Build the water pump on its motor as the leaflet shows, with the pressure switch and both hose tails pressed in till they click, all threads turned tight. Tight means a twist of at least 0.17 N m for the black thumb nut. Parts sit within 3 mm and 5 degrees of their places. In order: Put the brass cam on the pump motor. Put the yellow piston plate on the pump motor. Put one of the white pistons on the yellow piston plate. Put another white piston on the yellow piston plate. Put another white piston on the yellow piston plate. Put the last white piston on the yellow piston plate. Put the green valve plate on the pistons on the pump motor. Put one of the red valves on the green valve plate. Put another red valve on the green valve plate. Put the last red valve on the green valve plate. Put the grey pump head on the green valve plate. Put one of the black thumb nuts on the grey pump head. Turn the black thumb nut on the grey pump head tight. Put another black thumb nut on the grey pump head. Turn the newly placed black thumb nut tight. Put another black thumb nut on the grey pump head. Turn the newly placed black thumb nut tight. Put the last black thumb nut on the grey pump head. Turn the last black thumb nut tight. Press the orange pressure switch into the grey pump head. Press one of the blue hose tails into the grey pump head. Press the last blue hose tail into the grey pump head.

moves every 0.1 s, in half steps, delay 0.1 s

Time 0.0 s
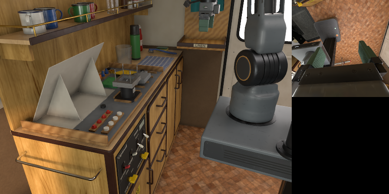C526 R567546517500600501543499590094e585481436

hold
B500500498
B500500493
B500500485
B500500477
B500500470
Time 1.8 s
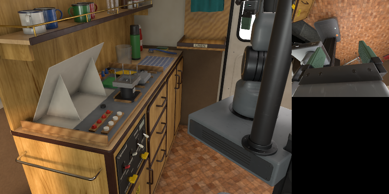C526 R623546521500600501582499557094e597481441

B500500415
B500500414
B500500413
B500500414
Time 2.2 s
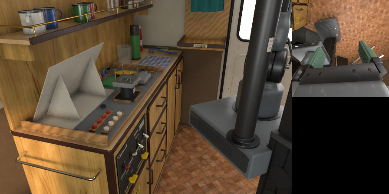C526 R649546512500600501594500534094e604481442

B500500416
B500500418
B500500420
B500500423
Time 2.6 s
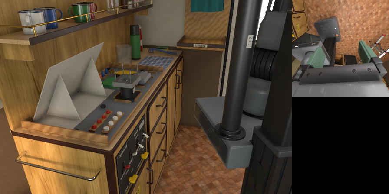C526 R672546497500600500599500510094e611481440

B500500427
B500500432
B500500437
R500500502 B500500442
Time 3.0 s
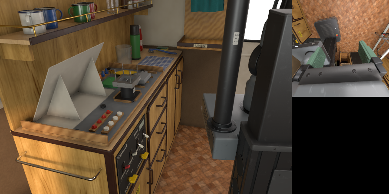C526 R688546480501600500599500488094e616481438

B500500447
B500500453
B500500459
B500500466
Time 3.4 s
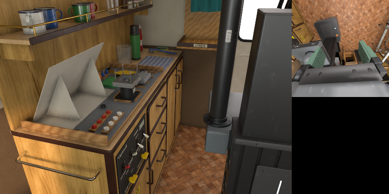C526 R697546465501600500596500472094e619481435

B500500473
B500500480
R498500502 B500500487
B500500494
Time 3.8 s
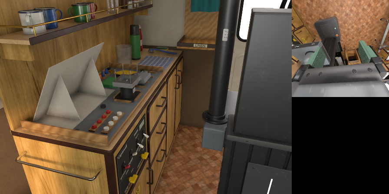C526 R701546457501600500593500464094e621481434

B507500499
B520500500
B535500501
B547500501
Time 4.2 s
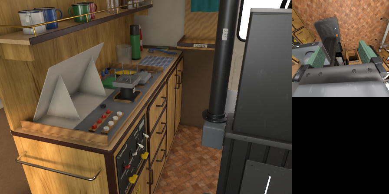C526 R702545459501600501593499463094e622481437

B554500501
B555500501
B550500501
B540500500
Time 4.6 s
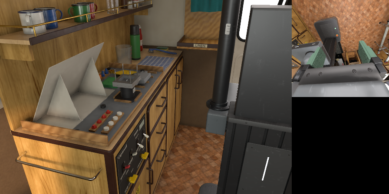C526 R710546480501600500593499463094e630481457

B525500500
B510500501
B502500504
B503500511
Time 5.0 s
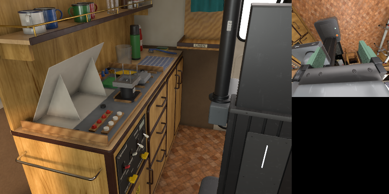C526 R715546491501600500593499463094e635481468

B506500519
B509500526
B511500532
B514501538
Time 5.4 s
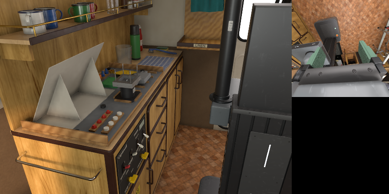C526 R713546498501600500595500468094e634481471

R500500504 B516501545
B518501550
B520501555
B522501560
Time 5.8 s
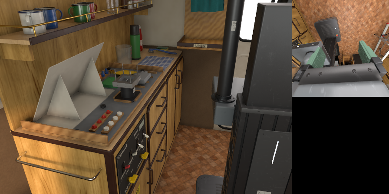C526 R708546517501600500598500480094e634481480

B523502565
R498500500 B525502570
B526502573
B528502575
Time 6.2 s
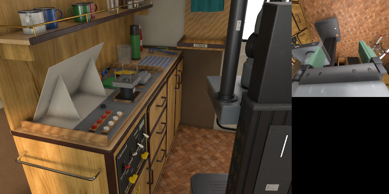C526 R696546543500600500600500500094e630481492

B529502579
B529502581
B530503583
B531503585
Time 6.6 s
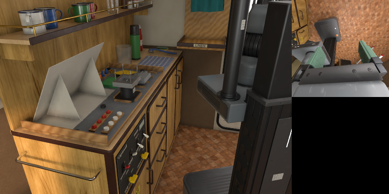C526 R675546571500600500597500523094e623481506

R498500502 B531503585
B530503583
B530503583
B530503582
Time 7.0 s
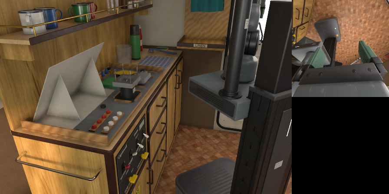C526 R645546596500600501588500547094e611481519

B530503581
B529503578
B527503575
B526502572
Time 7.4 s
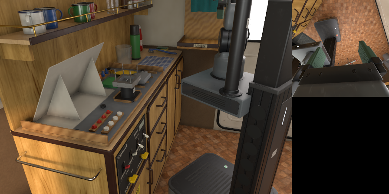C526 R612546611500600501574499567094e597481529

B525502569
B524502565
B522502562
R502500500 B520502556
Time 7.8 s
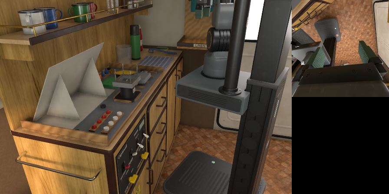C526 R581546617500600501558499581094e584481534

B518502550
B516502544
B514502539
B511501533
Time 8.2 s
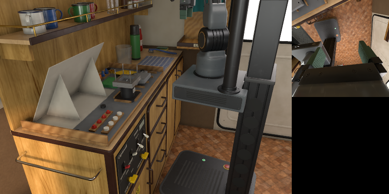C526 R557546618500600501545499589094e574481536

R502498500 B509501526
B507501520
B504501514
B501501507
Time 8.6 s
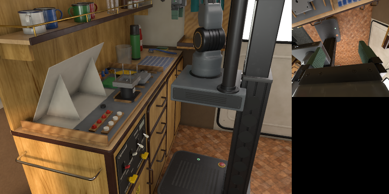C526 R546545617500600501537499593094e568481536

R502500500
hold
hold
hold
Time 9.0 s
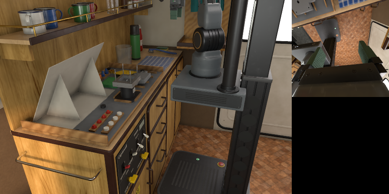C526 R545545616500600501537499593094e568481536

hold
hold
R476518499502508500460 B500500500
R450538500502518502460
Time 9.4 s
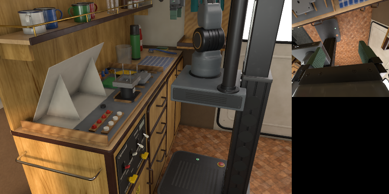C526 R544546616500600501536499593094e568481536

R430556499504524502460
R422562500504528502460
R418564500504528504468
R416566500506530504500
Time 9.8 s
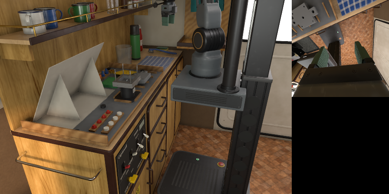C526 R531556616499600503551498586070e564482541

R416566500506530504500
R416566498506530504500
R416566500506528504500
R418566500504528504500
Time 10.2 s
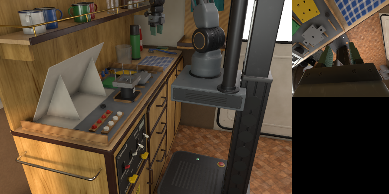C526 R513570616498600507569496572047e555486548

R418566500504530504500
R416566502506530504500
R416564502506530504500
R416564500506528504500
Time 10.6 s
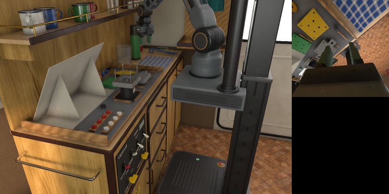C526 R495584617498599511583495556047e543493555

R414564502504528504500
R414564502504528504500
R412562504506528504500
R410558506506526504500
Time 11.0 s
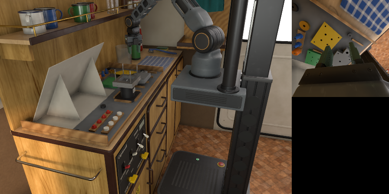C526 R477598617499599514593496537047e530504561

R408556506504524506500
R408554508504524506500
R408552510504524506500
R410550510504522506500
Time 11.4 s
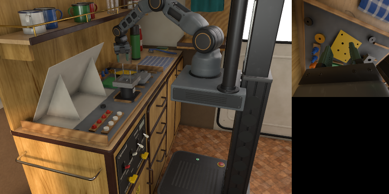C526 R457610618499598518598498518047e517521564

R424542509504518504500
R442532507504514504500
R468516503
hold
